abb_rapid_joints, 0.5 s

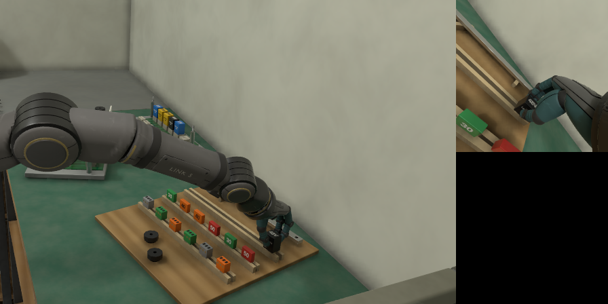R joints 22 62 22 56 6 23 -36, 715 -64 49, 15 3 -99, 97 21 15, 18, tips 13 23 104, 20 54 105, 6 54 105. Torso joints 502. Base. Camera 201 -753 590, 45 80 -39, 89 -45 11
MoveAbsJ [22.2,62.2,22.0,55.8,6.5,23.0,-36.2], vmax, fine, tool0;
g_MoveTo 17.7;
Set_thumb [13.0,23.5,104.4];
Set_index [19.6,53.8,105.4];
Set_middle [5.8,53.8,105.0];
Set_torso [502.5];
Set_base [0.0,0.0,0.0];

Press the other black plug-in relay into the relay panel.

MoveAbsJ [17.2,57.2,17.4,54.4,5.9,26.9,-28.4], vmax, fine, tool0;
g_MoveTo 3.0;
Set_thumb [13.7,34.5,101.3];
Set_index [19.0,48.9,103.7];
Set_middle [5.5,48.1,103.0];
